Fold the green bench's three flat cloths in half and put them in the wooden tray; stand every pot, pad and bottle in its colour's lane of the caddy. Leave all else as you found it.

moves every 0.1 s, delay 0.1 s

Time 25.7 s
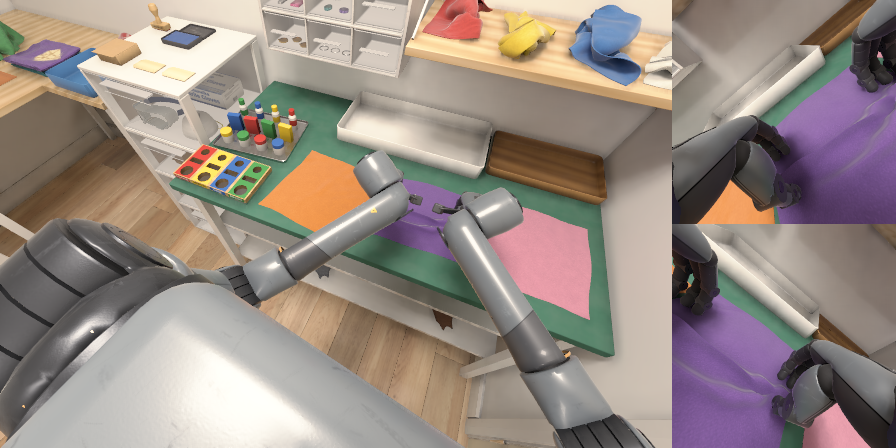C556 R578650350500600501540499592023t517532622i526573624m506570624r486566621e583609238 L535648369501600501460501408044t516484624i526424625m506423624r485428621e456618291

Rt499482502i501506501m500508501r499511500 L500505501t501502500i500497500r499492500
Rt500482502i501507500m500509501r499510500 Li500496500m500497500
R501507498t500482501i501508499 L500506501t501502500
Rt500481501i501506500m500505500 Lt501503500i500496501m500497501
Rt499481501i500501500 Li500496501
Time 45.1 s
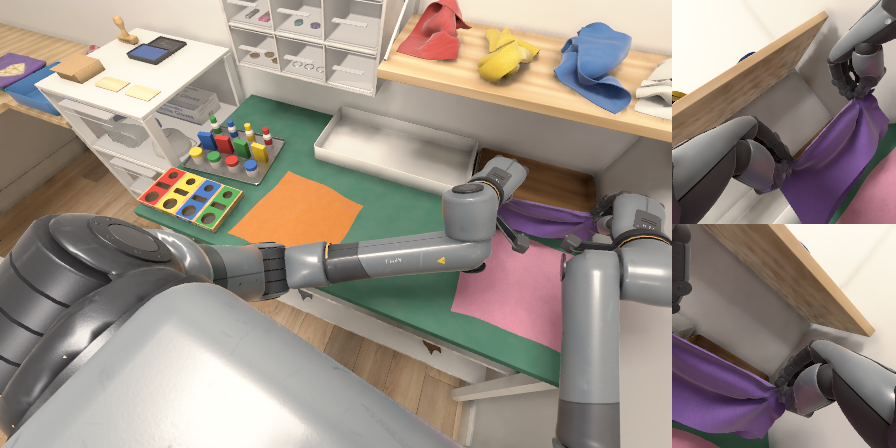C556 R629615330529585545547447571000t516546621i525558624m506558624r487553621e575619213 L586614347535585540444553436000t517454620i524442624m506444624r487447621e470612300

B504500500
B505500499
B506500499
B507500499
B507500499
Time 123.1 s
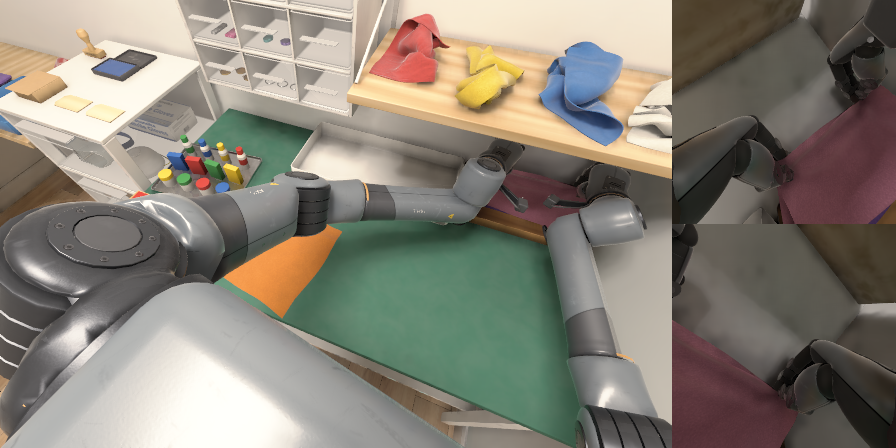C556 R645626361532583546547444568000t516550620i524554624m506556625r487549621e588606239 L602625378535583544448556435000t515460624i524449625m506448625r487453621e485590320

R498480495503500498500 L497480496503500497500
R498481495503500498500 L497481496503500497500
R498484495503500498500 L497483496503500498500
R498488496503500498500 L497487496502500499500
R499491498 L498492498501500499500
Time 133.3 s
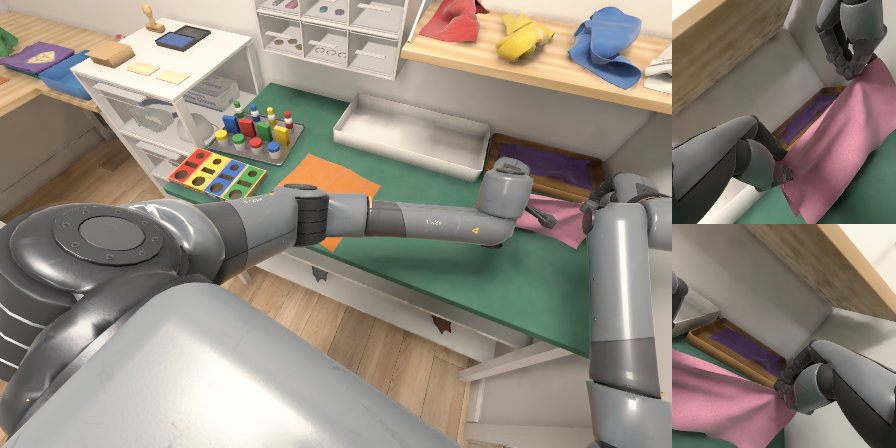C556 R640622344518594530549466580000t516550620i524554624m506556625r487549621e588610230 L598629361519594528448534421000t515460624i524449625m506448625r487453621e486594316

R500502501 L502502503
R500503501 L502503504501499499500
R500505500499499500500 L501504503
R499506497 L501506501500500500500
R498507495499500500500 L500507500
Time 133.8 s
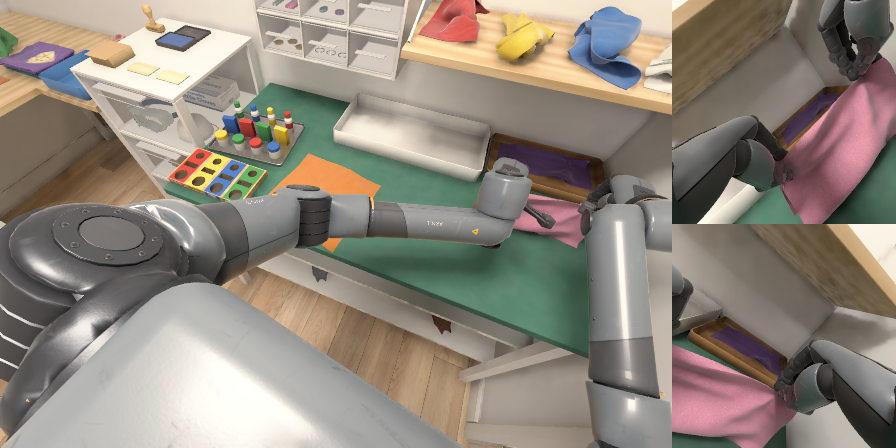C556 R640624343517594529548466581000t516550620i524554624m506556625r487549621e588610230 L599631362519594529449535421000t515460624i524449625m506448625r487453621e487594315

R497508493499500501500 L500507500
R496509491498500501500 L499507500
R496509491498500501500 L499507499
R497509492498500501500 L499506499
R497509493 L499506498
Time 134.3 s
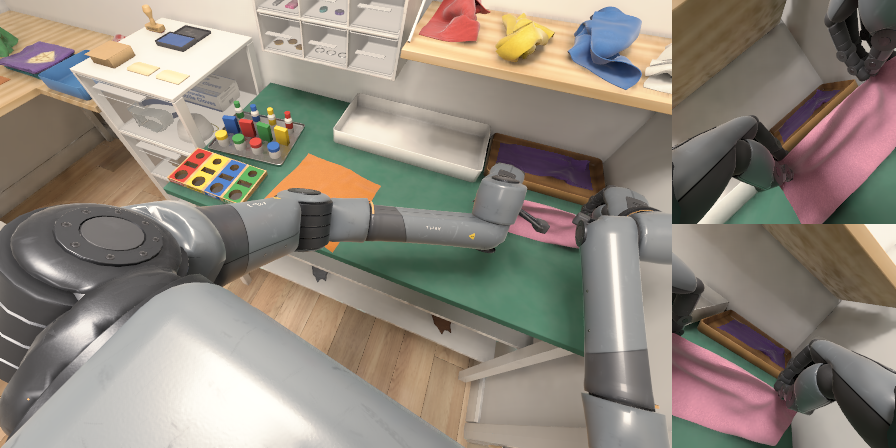C556 R638629339516595526549470582000t516550620i524554624m506556625r487549621e586612226 L599635362519594529449535421000t515460624i524449625m506448625r487453621e487595314

R497508493499500501500 L499506497e499499501
R497509493498500501500 L499505497
R497509493498500501500 L498505497
R497508493 L498506495
R497508493499500501500 L498505494500499500500
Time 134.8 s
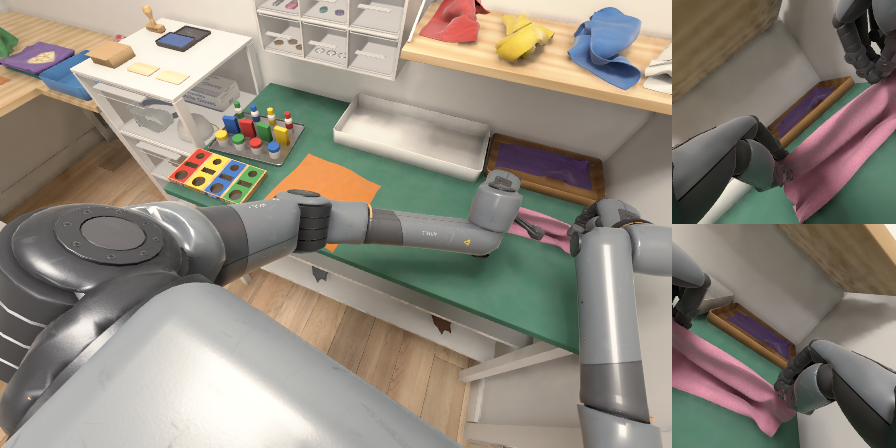C556 R636634335515596524549472582000t516550620i524554624m506556625r487549621e585613223 L598639360519594529449535421000t515460624i524449625m506448625r487453621e487596314

R497509493498500501500 L497505493
R497509494498500501500 L496505492
R497508494498500501500 L496505492500499500500
R497508493 L496505492
R497509493499500501500 L496505490500499500500
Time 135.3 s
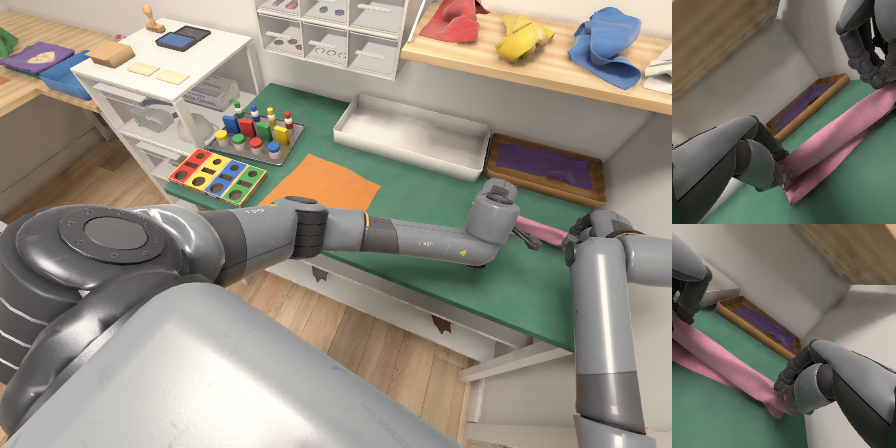C556 R635639331513597520550476583000t516550620i524554624m506556625r487549621e583615220 L596641356519594529450535420000t515460624i524449625m506448625r487453621e485598312

R497509493498500501500 L496505490
R497508494498500501500 L496504491500499500500
R497507495499500501500 L496504492
R498505496499500501500 L497503493
R499503497 L498501495
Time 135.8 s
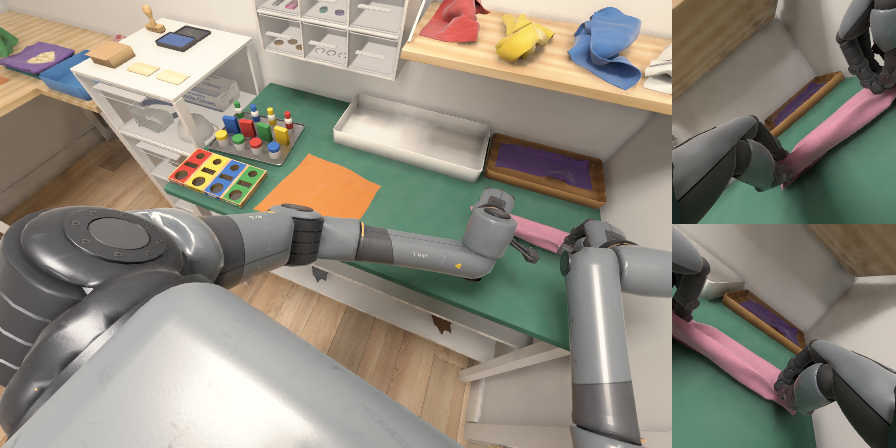C556 R633643328511598518550479584000t516550620i524554624m506556625r487549621e582616218 L594644351518594530451535420000t515460624i524449625m506448625r487453621e483601311

hold
L499500499
R500500500
hold
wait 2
L500500500496499503500t507463480r500499500
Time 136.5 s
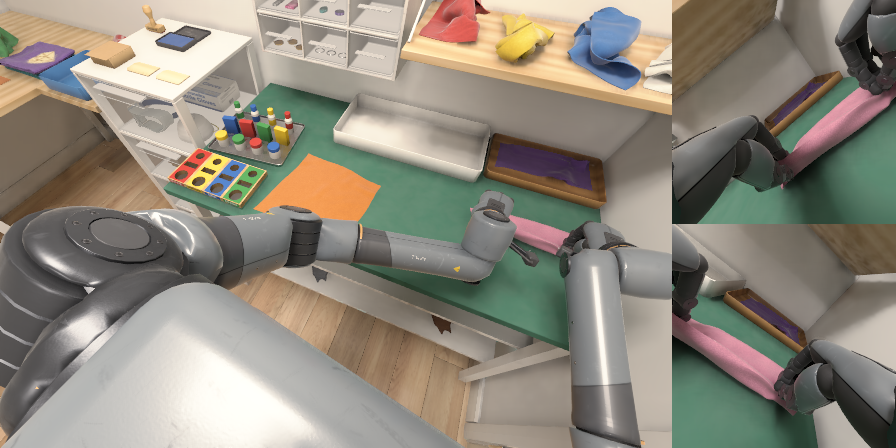C556 R633644328511598518550479584000t516550620i524554624m506556625r487549621e582616218 L594644350518594530451535420000t515460624i524449625m506448625r487453621e483601310

L499500500491499506500t505473487i499515493m500506496r500495500
L500500499490500506500t503494496i500500498m500496498r499489501
L500500499491500506500t502509500i501489500m500489500r499487501
L500500499494500504500t502513500i501485500m500489500r499492500
Lt501514501i501488499r499493499
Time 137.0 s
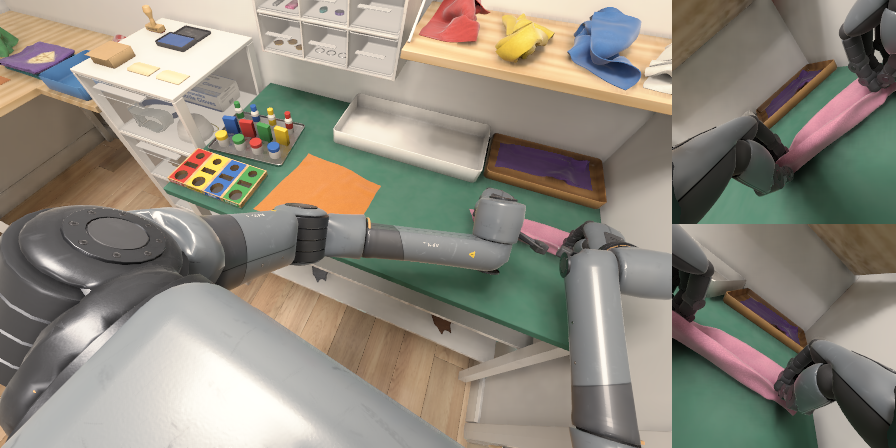C556 R633644328511598518550479584000t516550620i524554624m506556625r487549621e582616218 L593644350509599515450517415010t517465623i525439625m506439624r486440622e486599311

Lt500506500i500496499m500497500
Lt500501500i500501500
hold
hold
R499500499 L499500499499500500500
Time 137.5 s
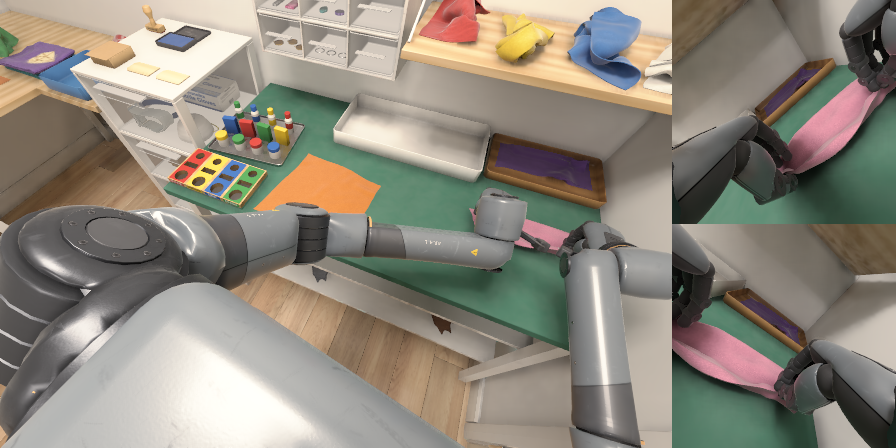C556 R633644328511598518550479584000t516550620i524554624m506556625r487549621e582616218 L593644350509599515450517415019t517471623i525436625m506436624r486436621e486599311

R499501499499500501500 L498500496498500501500
R499501498498500501500 L497501494497501502500
R499501497498500501500 L497501492496501502500e499499503
R498501497498500502500 L496500491496500502500
R498501496497500502500 L495500489497500502500
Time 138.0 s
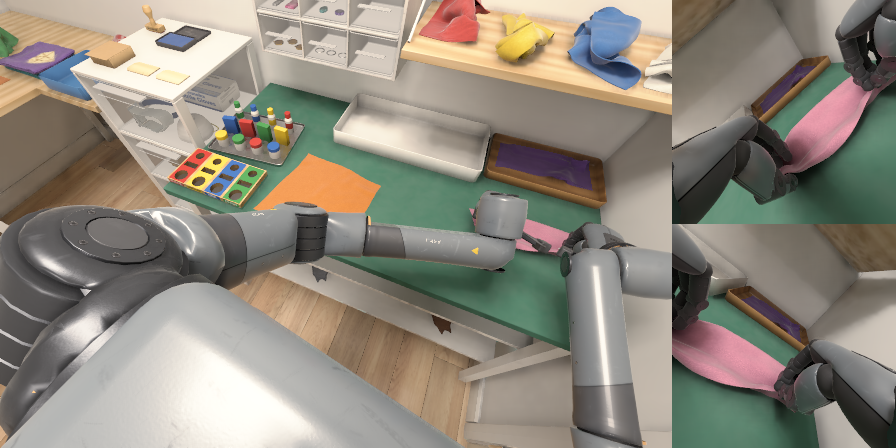C556 R632644326509598515551483584000t516550620i524554624m506556625r487549621e582615217 L592644346506599509449511415019t517471623i525436625m506436624r486436621e485599311

R498501496497500502500 L495500488497500502500
R498501496 L495500489i500499500r500499500
R498501496498500501500 L495500489
R498501496 L495500489t500501500m500499500r500498500
R498501496499500501500 L495500489r500499500
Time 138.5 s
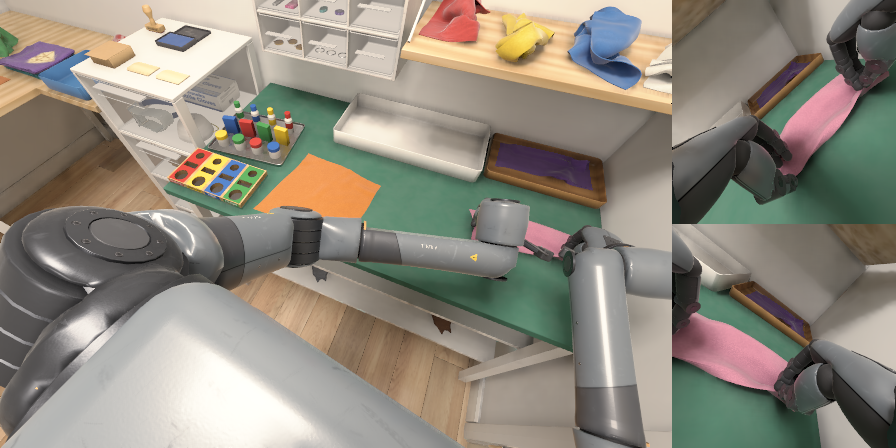C556 R631645324507599511551487585000t516550620i524554624m506556625r487549621e583615217 L589644340504600506448508415019t517471623i525435625m506435624r486435621e483601310

R499501495499500501500 L495499488i500499500m500499500r500499500
R499500496499500501500 L496499489
R498500497 L496499491t500501500m500499500
R499501497499500500500 L496500493
R499501498 L498500495
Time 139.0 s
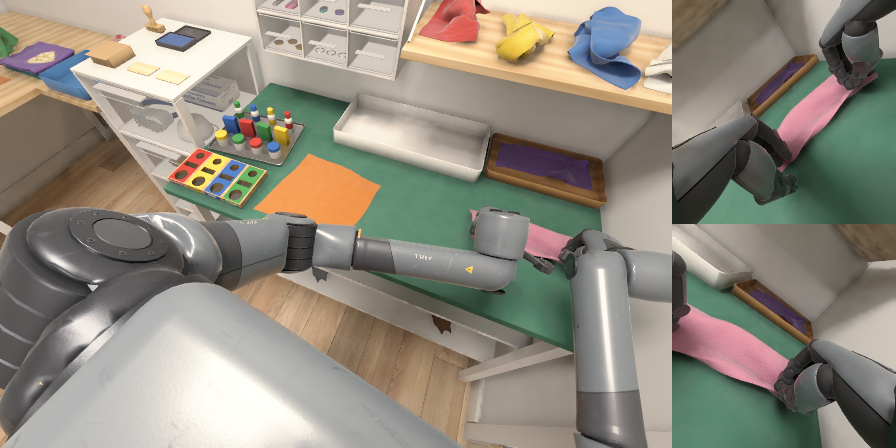C556 R631645322505599509551489585000t516550620i524554624m506556625r487549621e582616216 L587644334504600506448508415022t517472623i525434625m506434625r486434621e481603309

L499499498
hold
hold
hold
L500496501499500501500t500501500i500499500r500499500
L501491503498500502500t500503500i500497500m500498500r500497500
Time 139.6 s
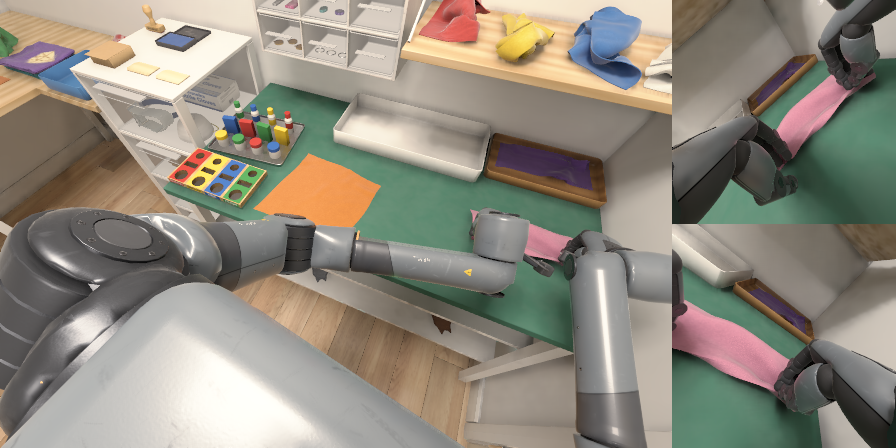C556 R630645322506599509551490585000t516550620i524554624m506556625r487549621e582616216 L586644334504600506448507415022t517472623i525434625m506434625r486434621e481603309

L502486505497499502500
L503485508495499503500m500497500r500497500
L505489513493499504500i500499500
L507494518493498505500t500501500i500499500e516485507
L508498523493498505500e518482508
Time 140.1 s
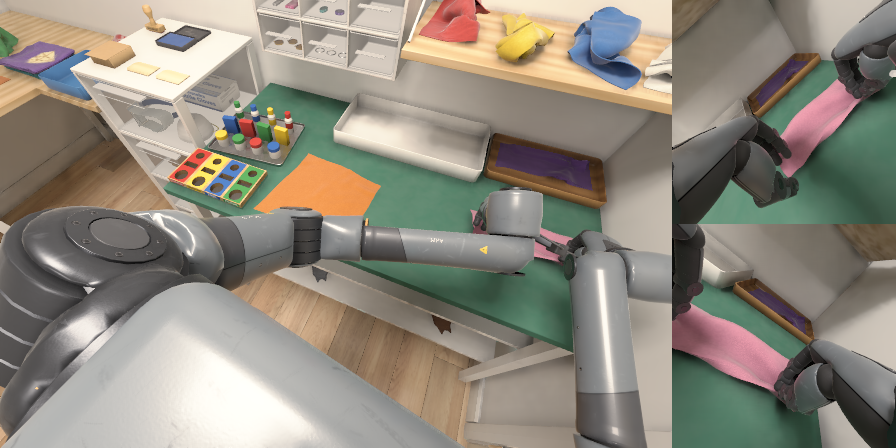C556 R630645322506599509551489585000t516550620i524554624m506556625r487549621e582616216 L588638339498600497450496413028t517475623i526431625m506431625r485430621e487598311

L509499525493498504500
L508500523493498503500
L507502520495498502500
L506508515497499502500
L504513512498499501500
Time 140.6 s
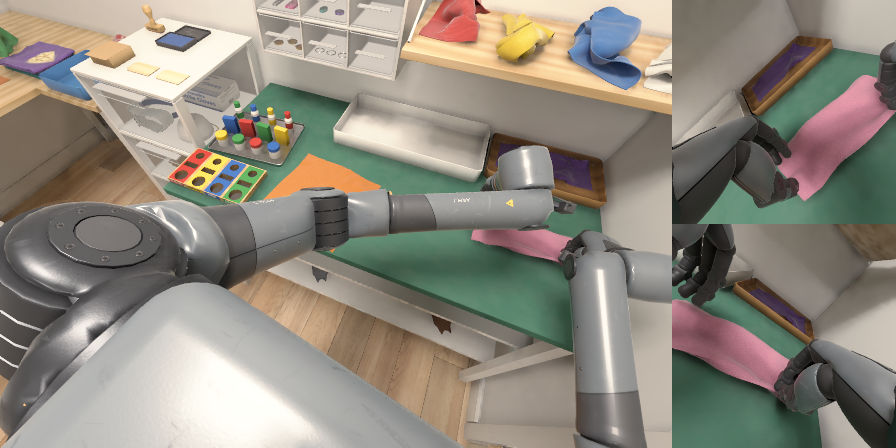C556 R630646322506599509551489585000t516550620i524554624m506556625r487549621e582616215 L592638350492598485454483413029t517476623i526430625m506430625r485430621e497590313

L503513508499499500500
L501511505
L501506502
hold
hold
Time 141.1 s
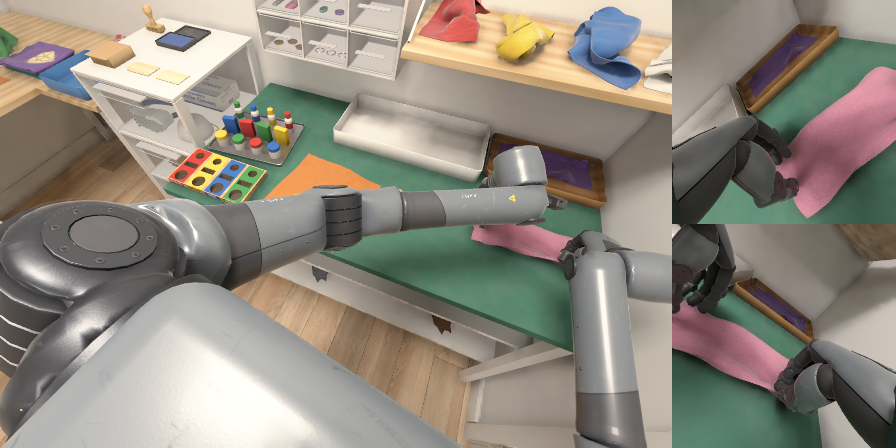C556 R630646322506599509551490585000t516550620i524554624m506556625r487549621e582616216 L593644353491598483455481413029t517476623i526430625m506430625r485430621e499589312

hold
hold
L500502500
L500505500
L500506499
L499506500
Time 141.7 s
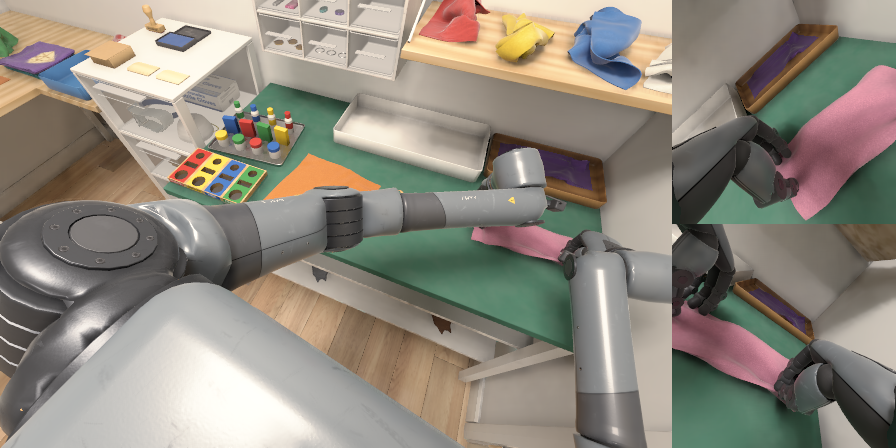C556 R630646322506599509551489585000t516550620i524554624m506556625r487549621e582616216 L593645353491598483455481413029t517476623i526430625m506430625r485430621e500589311

L500505500
L500505500
L500506499
L500500499
L499499499i500498500
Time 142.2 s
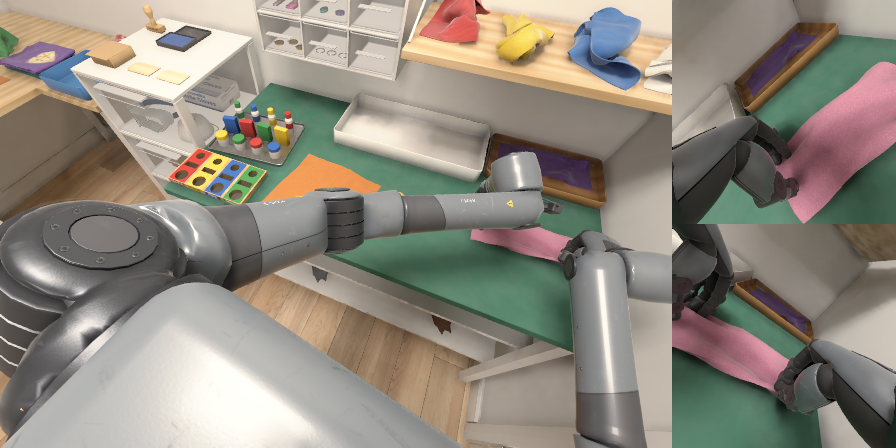C556 R631645322506599509551489585000t516550620i524554624m506556625r487549621e583616216 L594646354492598484455481413029t517476623i526431625m506431624r485430621e500589311

hold
L500500500i500499500
hold
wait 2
L500501500
hold
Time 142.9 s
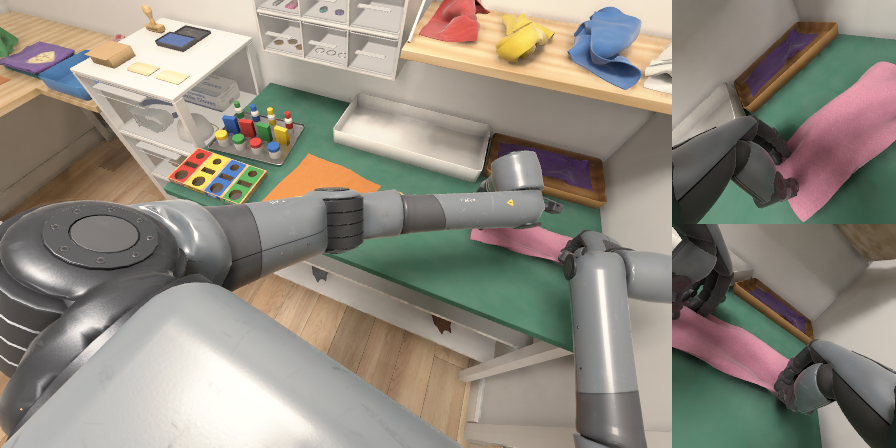C556 R630645322506599509551489585000t516550620i524554624m506556625r487549621e582616216 L593646354491598483455481413029t517476623i526431625m506431624r485430621e500589311

Li500499501
L500502500
Li500498501
L500502501
L501502504
L502502507
L503502508i500496500
L503502508i500495500
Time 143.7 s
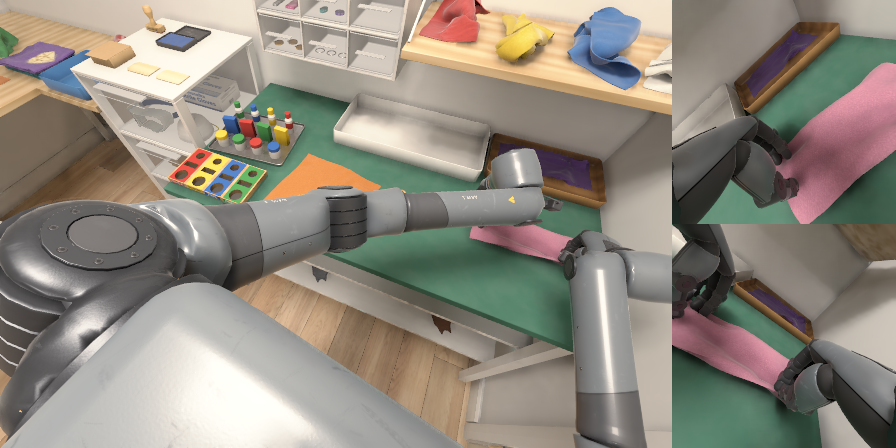C556 R631645322506599509551489585000t516550620i524554624m506556625r487549621e582616216 L594647356491598483455481413028t517476623i525433625m506431624r485430621e502587311

L503502508
L503501508i501494501
L503501508
L503501508i501494501m500498500
L503502508m500498501
